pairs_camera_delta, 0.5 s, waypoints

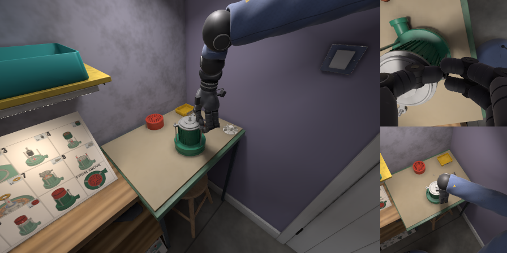R 56 2 629, -5 77 63, 46 58 -67, 0, tips 0 -13 159, 15 5 157, -15 12 161. Base. Head -8 36. Camera 536, 0 -80 -59

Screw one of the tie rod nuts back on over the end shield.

position x=+1 y=+5 z=-6 rotation rx=-2.6 ry=+41.7 rz=+34.8 grip=+1 thumb thumb_x=+0 thumb_y=+6 thumb_z=-4 index index_x=+0 index_y=+0 index_z=+0 middle middle_x=+0 middle_y=-8 middle_z=-4 | base forward=+0 left=+0 turn_left=+0.0 | head pan=+0.1 tilt=+0.0
